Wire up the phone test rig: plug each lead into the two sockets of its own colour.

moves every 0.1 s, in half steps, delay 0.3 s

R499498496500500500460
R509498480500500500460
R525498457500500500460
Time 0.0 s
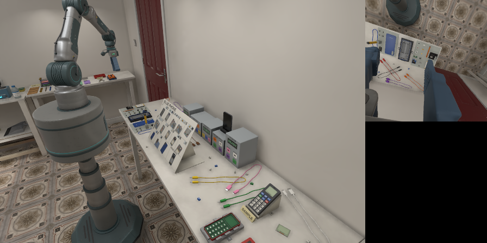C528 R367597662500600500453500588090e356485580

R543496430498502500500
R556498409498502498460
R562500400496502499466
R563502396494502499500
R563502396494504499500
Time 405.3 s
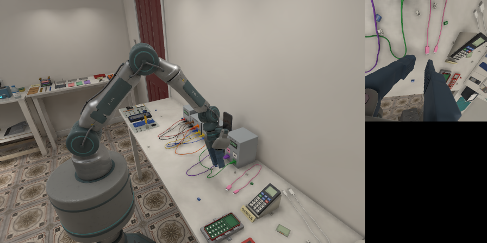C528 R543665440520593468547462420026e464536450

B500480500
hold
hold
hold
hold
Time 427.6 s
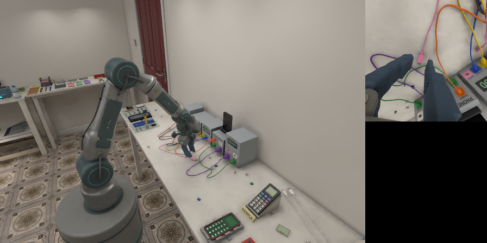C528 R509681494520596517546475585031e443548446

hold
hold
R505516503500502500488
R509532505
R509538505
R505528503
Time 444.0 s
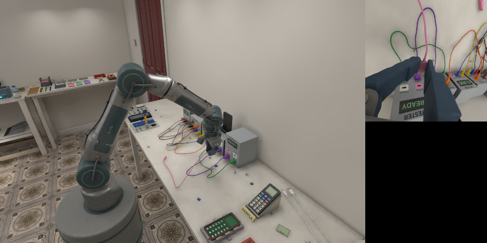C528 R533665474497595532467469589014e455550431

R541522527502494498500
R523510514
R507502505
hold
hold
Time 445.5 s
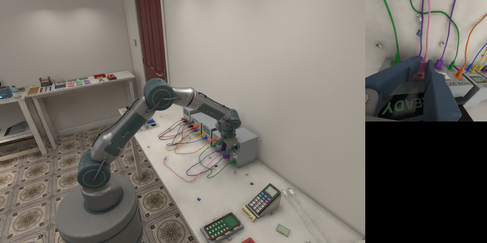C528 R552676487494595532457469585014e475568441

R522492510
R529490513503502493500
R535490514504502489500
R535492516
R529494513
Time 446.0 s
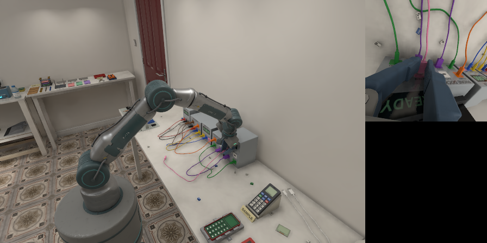C528 R553675488493595531459469585014e477571442

hold
hold
R515496506502498489512
R502496500
R495492497
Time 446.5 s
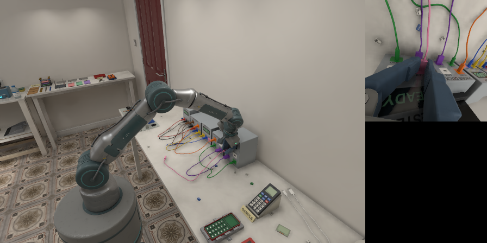C528 R555675488494594533460468586014e478572442

R491484493
R487470482
R478454475500498498500
R462446478500494500500
R447450487500484502500
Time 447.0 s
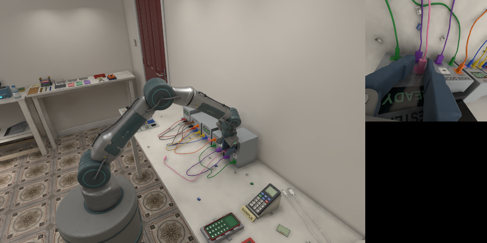C528 R554674488498594534458469585026e475568441

R422466493499470504500
R400482497499454504500
R385498501499440504500
R379508504497432507500
R379516504495428509500
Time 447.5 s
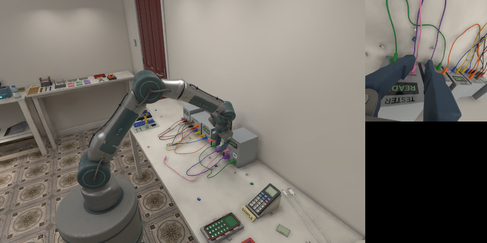C528 R544663484494594533449468580026e466559437

R381516502495424509500
R382516500495422507500
R382516500495422507500
R383516502493422505500
R384518499493424505500
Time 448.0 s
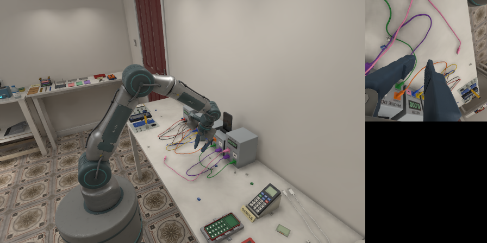C528 R512666485471594519413466535026e458554440

R386520499492428503500
R390524498494436503500
R406530498494446503500
R424536497496458503500
R449540497498474502500
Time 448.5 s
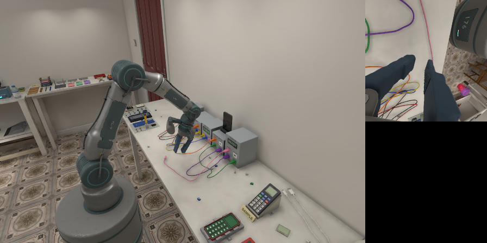C528 R484671485464593492410464477026e448550447

R469536495498486500500
R485522496500494500500
R493508497
hold
hold
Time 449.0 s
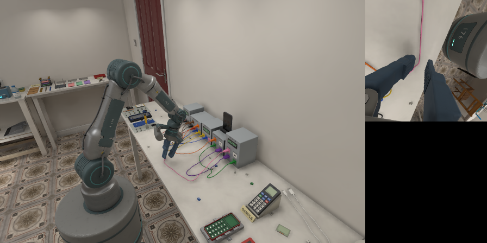C528 R469680484467592480420462455026e443550453

hold
hold
R497500517500524500500
R494502534500546500500
R495502541500558500500
R493502542500560502500
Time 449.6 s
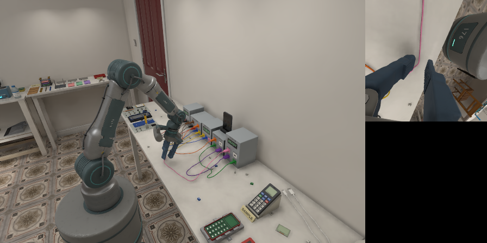C528 R469681485467592480419462455026e443551454

R493502542500562502500
R495502539502556500500
R498500525502536500500
hold
R500498500
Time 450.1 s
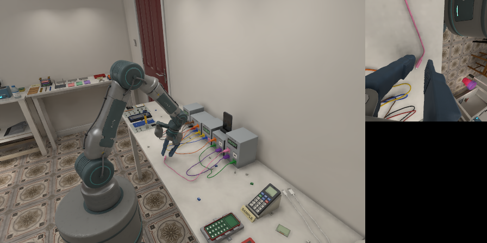C528 R467682496461592498408461500026e445552454

R498498498500500500500
R498498498
hold
R504504499502506498481
R510514498502518498500
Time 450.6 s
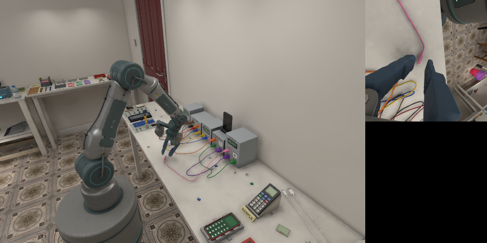C528 R467682498461592503408461510026e445552454

R512522498502520498500
R506526499502512498500
R502524500
R498520498
R500512498
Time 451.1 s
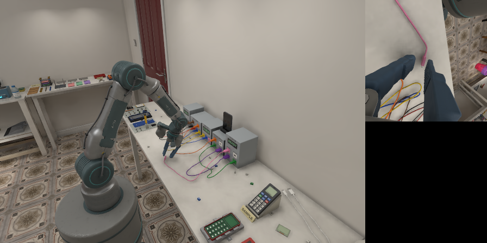C528 R469686498463593507409462519026e446552454

hold
R504502497
R506504497
R510504496
R511504496
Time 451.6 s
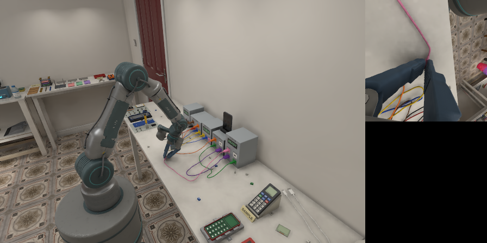C528 R469689498464593508409463519004e448554456

R511504496
R510504496
R508504497
R508504497
R506504497
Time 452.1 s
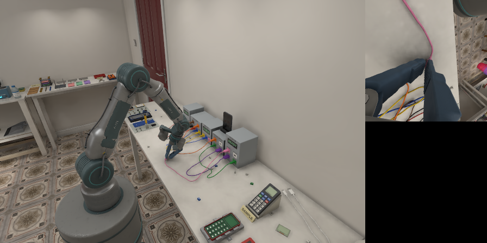C528 R472690497463593508409463519004e450555456

R506504497
hold
R502502498
hold
hold
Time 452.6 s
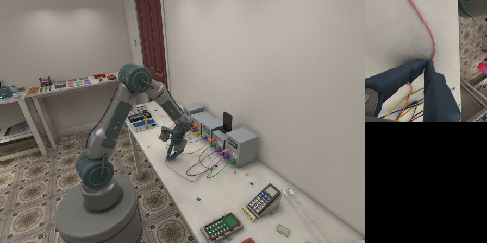C528 R474691497464593508409463519004e452556456

hold
hold
R498492498500502500522
R495482497
R491470493500500500500
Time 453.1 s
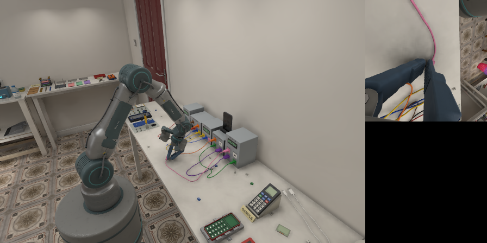C528 R474691497463593508409463519004e452556456

R484462489
R480466487498498502500
R480476489
R486490492
hold
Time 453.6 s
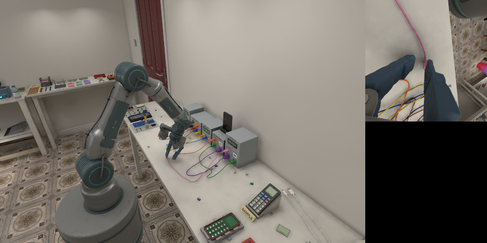C528 R472686496463593508409463519026e449553453

hold
hold
hold
R502498502500478500500
R507498503500454500500
R509498505500440500500
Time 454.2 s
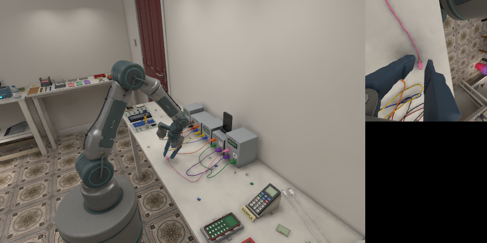C528 R470684495462592507410462519026e447551452

R509498503500444500500
R506498501500464500500
R502498500
hold
hold
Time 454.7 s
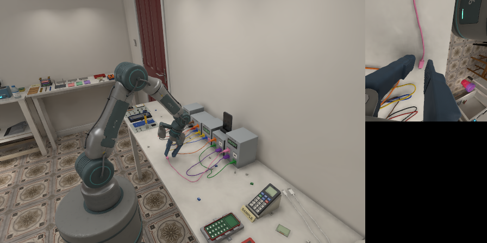C528 R472684496462592496408462491026e448554457

R492514499500500500487
R486532498
R484536499500502500500
R489528498
R491520497
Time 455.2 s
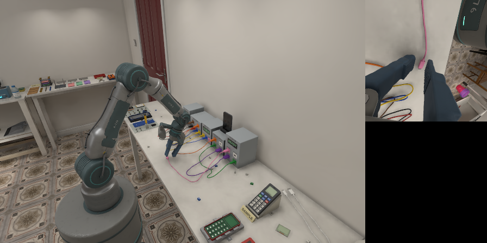C528 R472686496462592491410461481023e448555458

R494516499
R496514501
R498516500
hold
hold
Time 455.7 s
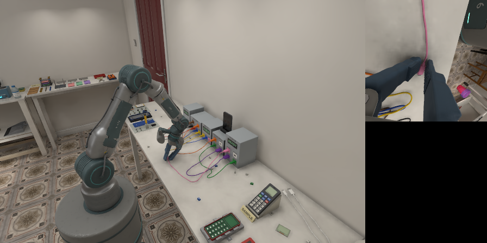C528 R470692496462592492409462482013e450558461

R498504498
R498496498
R496492501
R494494503
R492506501
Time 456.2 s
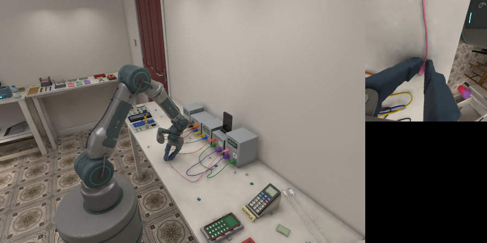C528 R470692496463593492409462482013e450558461

R496516499
R498514498
hold
R495514497
hold
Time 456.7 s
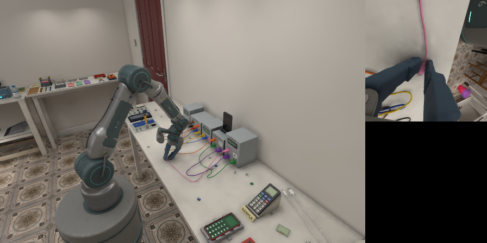C528 R469692497463593492409462482013e450558462

hold
R495514497498500502495
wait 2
R495514497498500502504
hold
R495512497498500502504
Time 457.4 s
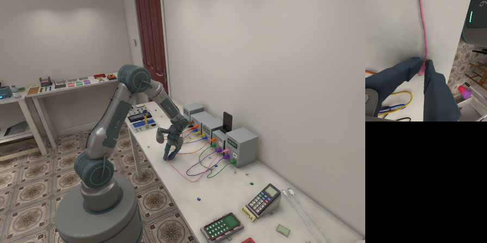C528 R469692497464593492409463482012e450558461

hold
hold
R495506497
R495494497
R495480497
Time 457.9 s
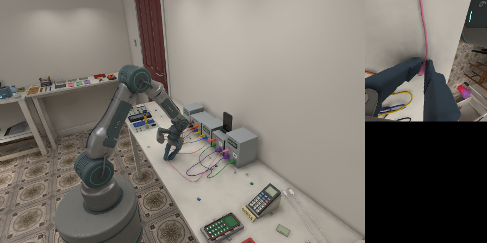C528 R469693497463593492409462482011e450558462

R495464497500500500500
R498462498
hold
R500492498
hold
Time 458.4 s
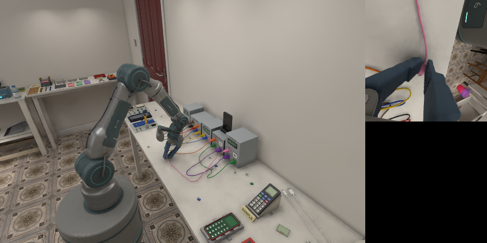C528 R469688496463592492409462482011e449556460

hold
R504470489500504500500
R511440480502510500500
R515408471502518498500
R519396466500524498500
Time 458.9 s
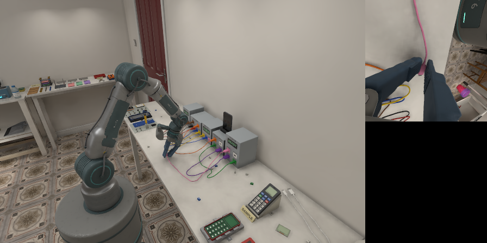C528 R469687496462592492409462482011e447555459

R523384470500528500500
R528382473500534502500
R529386477500538502500
R527394481500540500500
R526402487498538500500
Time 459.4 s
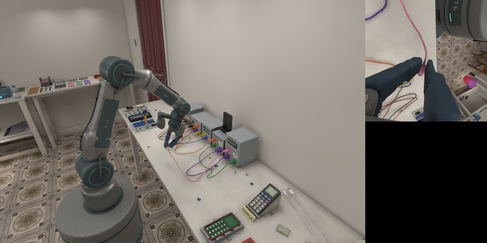C528 R474663490463593500407463499011e439546445

R527408493498538500500
R529416501500540502500
R528426511500540502500
R529444528500540502500
R528462546500538502500
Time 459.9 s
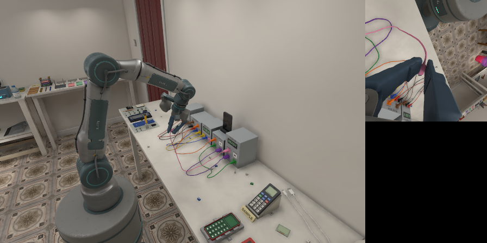C528 R481637486465593512412463531011e430540433

R529480564502540502500
R532492578502540502500
R533504588502540502500
R537514597504538499500
R542528604504536499500
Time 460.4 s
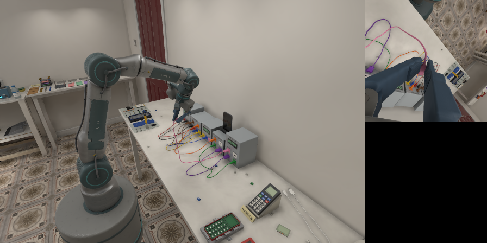C528 R489627497470592524429461559011e430540433

R547540608504534499500
R553556607502528500500
R554564602502522500500
R559570594504516499500
R561568583504512497500
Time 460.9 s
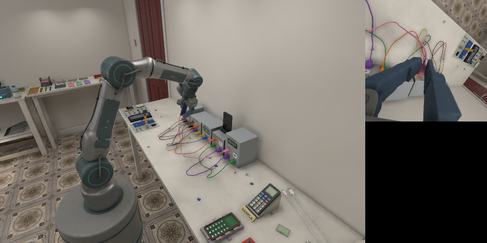C528 R500634522478592533451460577011e440546444

R558562567502508498500
R552554554
R543542539502502498500
R535532527
R518516513
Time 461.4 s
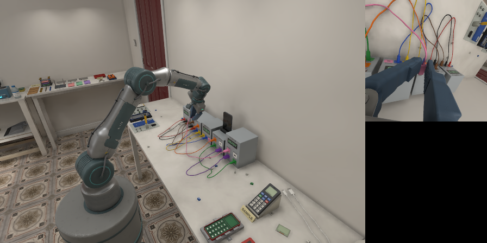C528 R514650543481592535460460582011e455561461

hold
hold
hold
hold
R502498498
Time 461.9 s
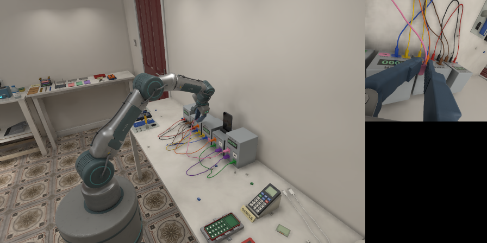C528 R520656549482592536460460582011e462569467

R504494499
R526482508493500497500
R550472520487500494500
R570476533489500494500
R575494536
R557512525
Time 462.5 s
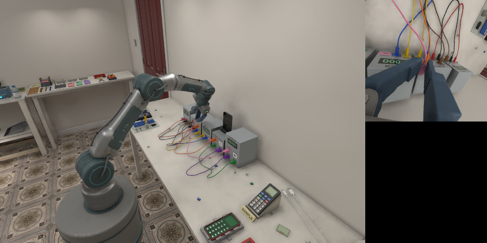C528 R522655549483592535460461583011e463570468

R533524513
R506526501
R491528493
R484526491
R488522492
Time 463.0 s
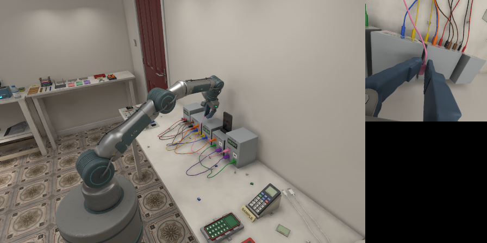C528 R537655556485594530459467585011e473590476

R493514495
R497512496
hold
hold
R500502498500500500510
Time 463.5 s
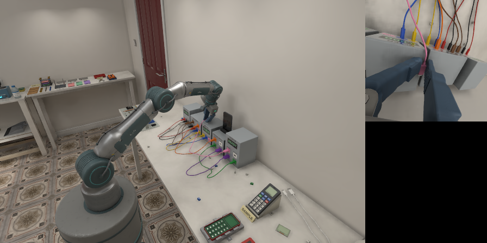C528 R535661555485594530459466585011e472588475

hold
hold
R499506494
R500512490494500499500
R501514492483500493494
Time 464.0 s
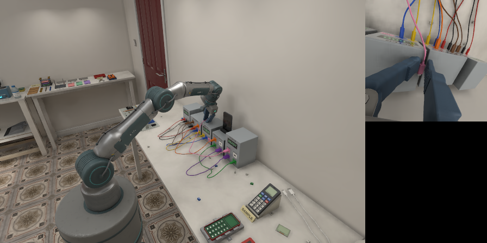C528 R535661556486594531458466584018e472587475

R501516492474500488500
R501516492469500485500
R501512492471500485500
R501510492471500485500
R501510492476500490500
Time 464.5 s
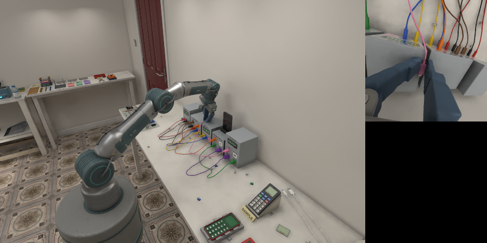C528 R535663556491598519457479588013e471591479

R499506494487500494500
hold
hold
R497504496502500500494
R497504496500500500494
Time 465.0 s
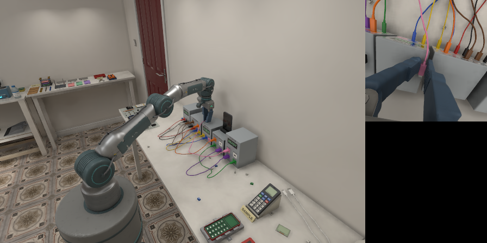C528 R536664555500600499456501590013e469600486

R497504496500500500494
hold
hold
hold
hold
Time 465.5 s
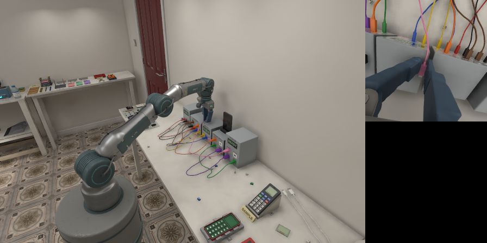C528 R536664554501600500456500590012e469599486

R498500498
R498494500
R496484499
R487476494
R466474481
R444482469
R434488460
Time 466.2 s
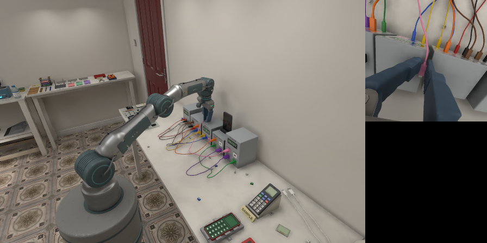C528 R536663555500600500456500590012e469600487

R442498457500500502500
R451512452
R453524441503500504500
R454534431
R469548424504500501500
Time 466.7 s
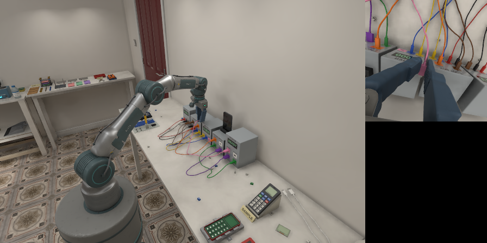C528 R524660549501600500456500590012e460578479

R488562427504500501500
R510570437505500503500
R526568453
R538560471502500502500
R541548489
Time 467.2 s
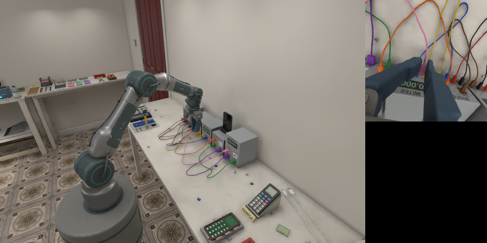C528 R515671533499600503456497590012e455566469

R538534498
R531524501
R516512501
R504502499502500500500
hold
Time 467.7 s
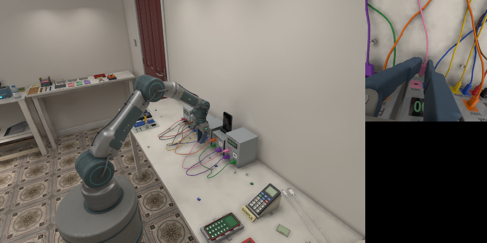C528 R524685526497600505456494590012e463572469

hold
R515496506
R526496512
R529498513
R518498509
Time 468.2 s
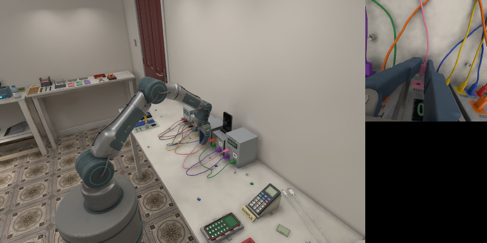C528 R526687527497600506456494590012e465574470

R511496504
R511496504
R515494506502500498500
R522492508501500496500
R526490512503500493500
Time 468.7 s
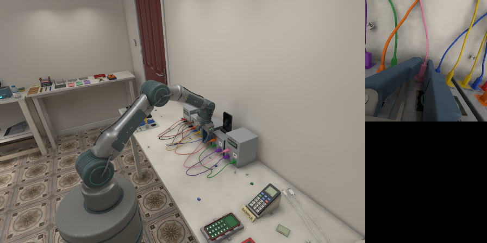C528 R531687529497600505456494590012e468579472

R528488511
R531486513505500491500
R533486515
hold
hold
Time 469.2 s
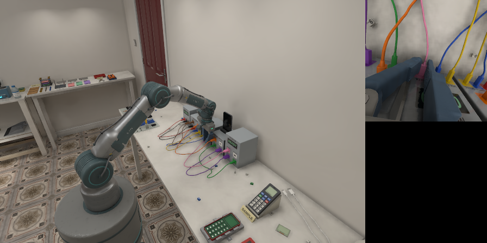C528 R532687530497600505456494590012e469581472

R513492506505500495512
R502494500
R496492499
R491484495
R486468488
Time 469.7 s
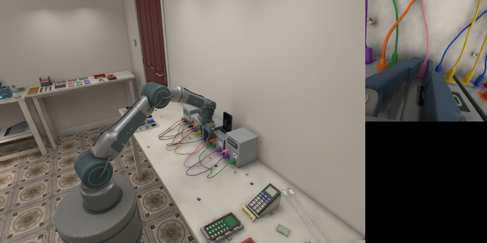C528 R533687530498600505456494590012e469581472

R477448484
R475434482500494498500
R478430477498488498500
R483416470496480499500
R487404460496474499500
